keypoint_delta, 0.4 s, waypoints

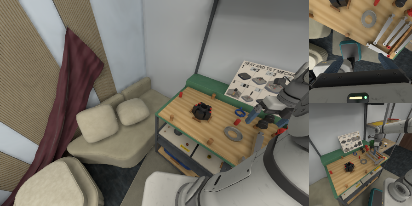R 452 384 278, 0 100 0, 99 0 -15, 110. Base. Camera 737, 0 70 71, 100 0 0

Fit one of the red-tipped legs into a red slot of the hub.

R499499499499501500499501500 B544497343
